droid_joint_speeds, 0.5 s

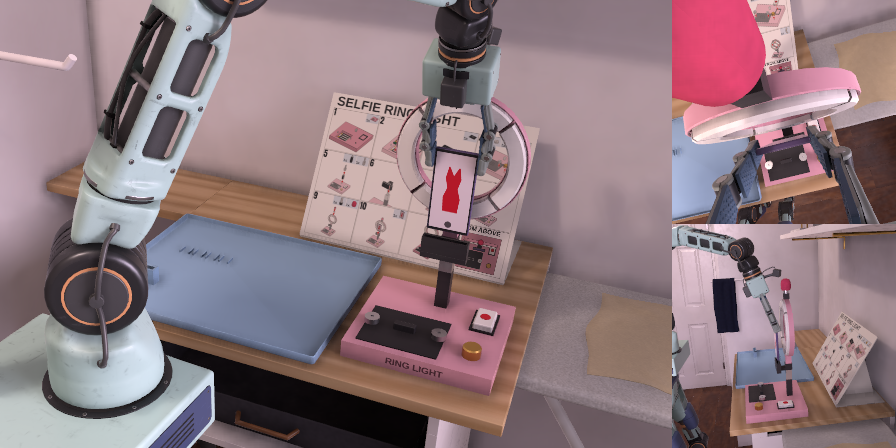R joints 53 18 24 87 4 60 -36, 527 -266 320, 34 2 -94, 6 -100 0, 66. Torso joints 438. Base. Camera -559 -526 754, 82 34 -45, 41 -91 5

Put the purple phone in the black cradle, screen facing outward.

[0.00, 0.02, -0.01, 0.13, 0.00, -0.15, -0.02, 0.59, 0.000, 0.000, 0.000, 0.000]
